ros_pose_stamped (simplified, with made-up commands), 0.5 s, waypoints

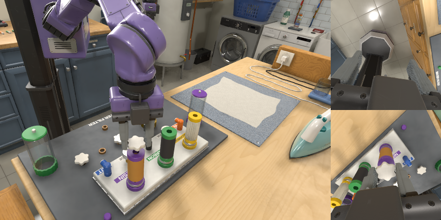R 284 -775 193, 0 0 -100, -100 -5 0, 40. L 417 -75 247, 0 0 -100, 0 -100 0, 94. Base. Camera 244 -1114 509, 23 79 -56, 97 -22 8
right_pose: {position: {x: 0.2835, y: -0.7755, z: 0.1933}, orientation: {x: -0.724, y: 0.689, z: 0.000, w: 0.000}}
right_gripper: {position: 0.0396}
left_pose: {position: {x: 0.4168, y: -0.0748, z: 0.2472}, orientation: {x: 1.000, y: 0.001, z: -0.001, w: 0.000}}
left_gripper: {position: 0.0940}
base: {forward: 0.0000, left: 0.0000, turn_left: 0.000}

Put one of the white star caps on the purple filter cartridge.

right_pose: {position: {x: 0.2833, y: -0.7755, z: 0.1719}, orientation: {x: -0.722, y: 0.692, z: 0.000, w: 0.000}}
right_gripper: {position: 0.0337}
left_pose: {position: {x: 0.4169, y: -0.0748, z: 0.2472}, orientation: {x: 1.000, y: 0.001, z: -0.001, w: 0.000}}
